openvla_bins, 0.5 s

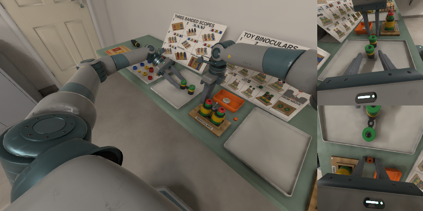R 255 -41 680, 0 67 74, 75 -49 44, 38. L 132 -135 744, 73 68 6, -55 62 -56, 64. Base. Camera 495, 0 -67 -74

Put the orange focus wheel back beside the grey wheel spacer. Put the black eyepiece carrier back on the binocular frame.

128 128 128 128 128 128 75 132 131 128 128 128 128 128 128 128 128
